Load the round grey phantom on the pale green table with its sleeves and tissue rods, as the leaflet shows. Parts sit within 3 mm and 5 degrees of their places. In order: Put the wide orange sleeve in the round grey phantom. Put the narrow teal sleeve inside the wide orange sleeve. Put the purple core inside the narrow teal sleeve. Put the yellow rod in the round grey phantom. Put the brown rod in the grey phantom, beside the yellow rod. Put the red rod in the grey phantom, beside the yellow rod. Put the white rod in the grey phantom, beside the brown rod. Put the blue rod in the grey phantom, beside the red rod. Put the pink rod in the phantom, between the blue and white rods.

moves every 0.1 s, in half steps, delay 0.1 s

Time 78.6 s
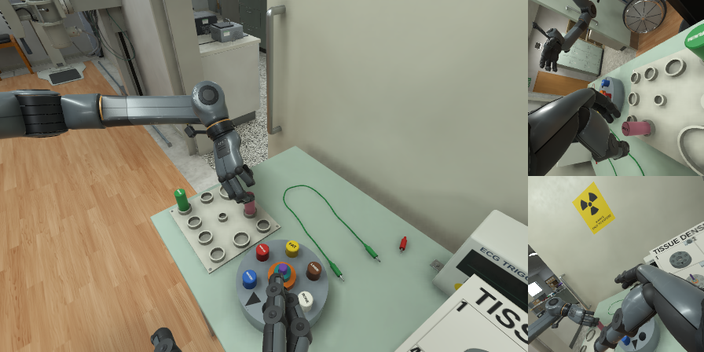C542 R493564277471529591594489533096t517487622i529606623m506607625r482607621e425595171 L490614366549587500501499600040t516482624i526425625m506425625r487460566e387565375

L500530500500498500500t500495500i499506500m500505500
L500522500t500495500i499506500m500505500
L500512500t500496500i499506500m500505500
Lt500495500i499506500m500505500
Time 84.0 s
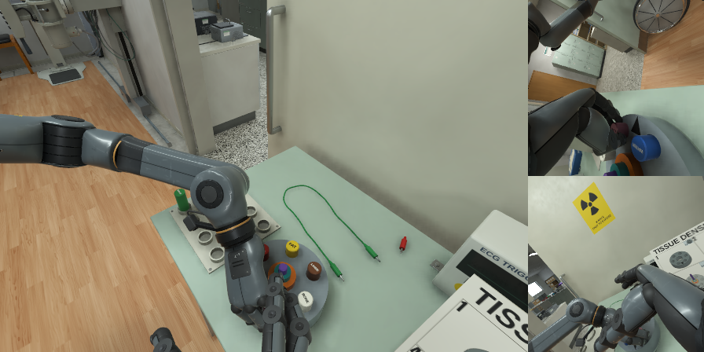C542 R493564277471529591594489533096t517487622i529606623m506607625r482607621e425595171 L502618300545589500501500600018t517472624i525437625m506436624r486457556e406571360

Lt500501500i500499500m500499500
Lt500501500i500498500m500498500
L500496502t500501500i500498500m500498500
L500490502t500502500i500498500m500498500
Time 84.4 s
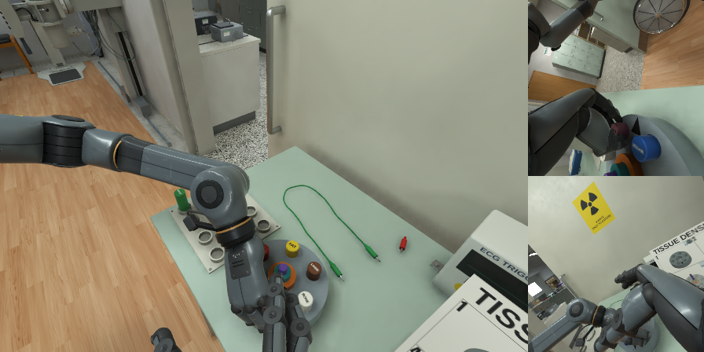C542 R493564277471529591594489533096t517487622i529606623m506607625r482607621e425595171 L502618300545589500501500600023t517474624i525435625m506434625r486457556e406571360

L500480500t500507500i501491500m500492500r500501504
L500468498t500511500i501487500m500487500r500502506
L500448500t500510500i501488500m500488500r500502507
L498428504m500494500r500501505
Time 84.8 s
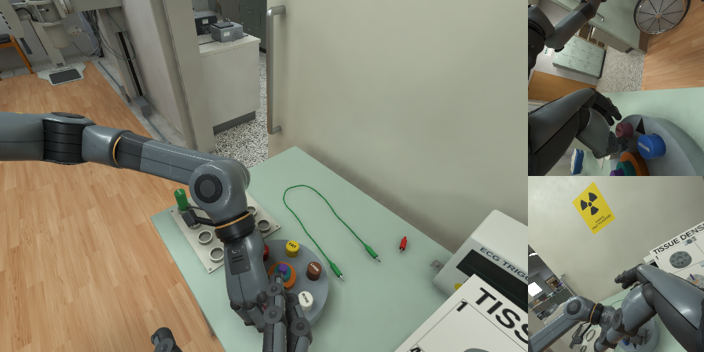C542 R493564277471529591594489533096t517487622i529606623m506607625r482607621e425595171 L502613300545589500501500600042t517483624i526424625m506424625r487459561e407568362

L494418521r500501504
L491418541
L487436567
L483456584r500500501
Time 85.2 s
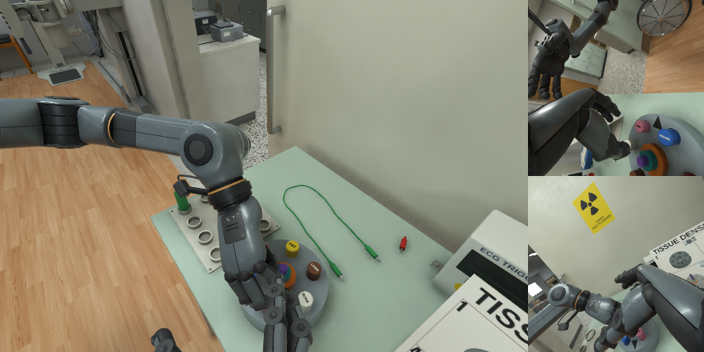C542 R493564276471529591594489533096t517487622i529606623m506607625r482607621e425595171 L501596306545589500501500600050t516486624i527420625m506420625r487460566e405561368

L482474594
L482484596
L480488596
L480488594
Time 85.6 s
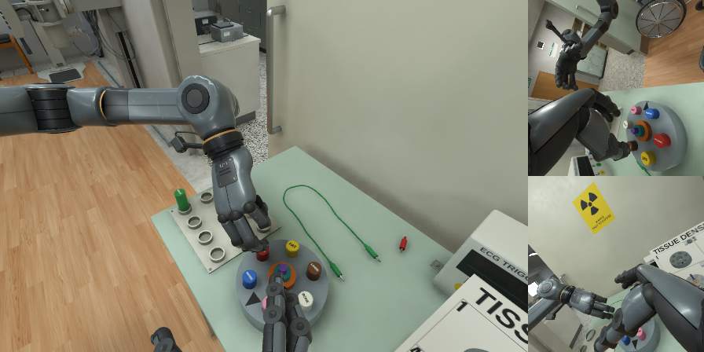C542 R493564277471529591594489533096t517487622i529606623m506607625r482607621e425595171 L497591327545589499501500600050t516487624i527420625m506420625r487460567e396559374

L481488588
L484490576
L490494551
L496496528
